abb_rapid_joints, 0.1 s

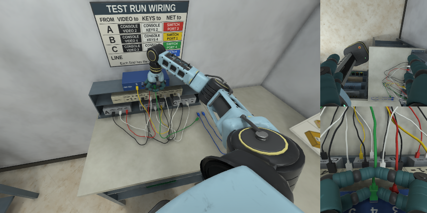R joints 67 48 -49 73 67 -102 -48, 569 -368 225, 8 1 -100, 45 89 5, 0, tips 19 -4 108, 19 7 108, -19 12 108, -19 -12 108. L joints 148 17 -146 40 -33 115 -17, 498 278 575, 0 0 -100, 91 -43 0, 112, tips 19 66 131, 19 -66 131, -19 -66 131, -19 66 131. Torso joints 764. Base. Head -38 45. Camera 115 -50 647, 56 -44 -71, -62 -79 0
T_ROB_R: MoveAbsJ [66.6,48.1,-49.2,72.6,67.0,-101.6,-47.7], vmax, fine, tool0;
T_ROB_R: g_MoveTo 0.0;
T_ROB_R: Set_thumb [18.6,-4.4,108.1];
T_ROB_R: Set_index [18.6,6.8,108.3];
T_ROB_R: Set_middle [-18.6,11.9,107.7];
T_ROB_R: Set_ring [-18.6,-11.6,107.9];
T_ROB_L: MoveAbsJ [147.9,16.9,-145.8,40.3,-33.4,114.9,-17.0], vmax, fine, tool0;
T_ROB_L: g_MoveTo 111.7;
T_ROB_L: Set_thumb [18.6,66.1,131.1];
T_ROB_L: Set_index [18.6,-66.1,131.0];
T_ROB_L: Set_middle [-18.6,-66.1,131.0];
T_ROB_L: Set_ring [-18.6,66.1,131.0];
Set_torso [764.2];
Set_base [0.0,0.0,0.0];
Set_head [-38.1,45.0];

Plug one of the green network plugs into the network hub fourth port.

T_ROB_R: MoveAbsJ [69.0,45.1,-50.1,65.6,65.3,-100.7,-51.3], vmax, fine, tool0;
T_ROB_R: Set_thumb [18.6,6.6,98.1];
T_ROB_R: Set_index [18.6,-10.6,91.9];
T_ROB_R: Set_middle [-18.6,-4.9,93.3];
T_ROB_R: Set_ring [-18.6,5.2,94.0];
T_ROB_L: MoveAbsJ [146.7,16.1,-145.7,38.5,-33.4,115.4,-17.5], vmax, fine, tool0;
Set_base [0.1,0.0,0.0];
